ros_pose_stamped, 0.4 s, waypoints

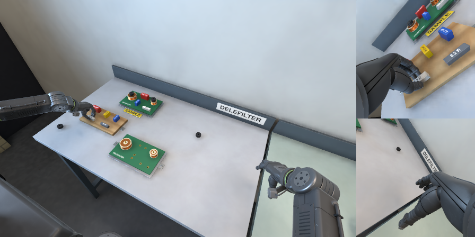R 525 -473 152, 0 0 -100, 86 50 0, 81, tips 13 -10 103, 18 89 104, 3 90 105, -11 90 102, -24 88 86. L 533 377 35, 0 0 -100, -100 -1 0, 9, tips 13 -30 105, 20 -51 105, 6 -51 105, -8 -34 53, -17 -33 48. Base. Camera 144 -328 731, 62 30 -72, 46 -89 2
right_pose: {position: {x: 0.5245, y: -0.4728, z: 0.1525}, orientation: {x: -0.499, y: -0.867, z: -0.001, w: 0.001}}
right_gripper: {position: 0.0806}
right_thumb: {thumb_x: 0.0126, thumb_y: -0.0104, thumb_z: 0.1033}
right_index: {index_x: 0.0177, index_y: 0.0890, index_z: 0.1043}
right_middle: {middle_x: 0.0033, middle_y: 0.0896, middle_z: 0.1053}
right_ring: {ring_x: -0.0105, ring_y: 0.0899, ring_z: 0.1022}
right_little: {little_x: -0.0237, little_y: 0.0878, little_z: 0.0858}
left_pose: {position: {x: 0.5332, y: 0.3767, z: 0.0351}, orientation: {x: 0.709, y: -0.705, z: -0.001, w: 0.000}}
left_gripper: {position: 0.0085}
left_thumb: {thumb_x: 0.0127, thumb_y: -0.0298, thumb_z: 0.1045}
left_index: {index_x: 0.0199, index_y: -0.0512, index_z: 0.1048}
left_middle: {middle_x: 0.0060, middle_y: -0.0508, middle_z: 0.1052}
left_ring: {ring_x: -0.0083, ring_y: -0.0337, ring_z: 0.0529}
left_little: {little_x: -0.0175, little_y: -0.0331, little_z: 0.0478}
base: {forward: 0.0000, left: 0.0000, turn_left: 0.000}

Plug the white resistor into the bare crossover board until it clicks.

right_pose: {position: {x: 0.5242, y: -0.4729, z: 0.1527}, orientation: {x: -0.499, y: -0.867, z: -0.002, w: 0.002}}
left_pose: {position: {x: 0.5329, y: 0.3770, z: 0.0634}, orientation: {x: 0.709, y: -0.705, z: -0.001, w: 0.000}}
left_gripper: {position: 0.0000}
left_thumb: {thumb_x: 0.0136, thumb_y: -0.0424, thumb_z: 0.1006}
left_index: {index_x: 0.0192, index_y: -0.0466, index_z: 0.1032}
left_middle: {middle_x: 0.0054, middle_y: -0.0443, middle_z: 0.1022}
left_ring: {ring_x: -0.0082, ring_y: -0.0337, ring_z: 0.0498}
left_little: {little_x: -0.0175, little_y: -0.0337, little_z: 0.0446}
base: {forward: 0.0001, left: -0.0002, turn_left: 0.000}
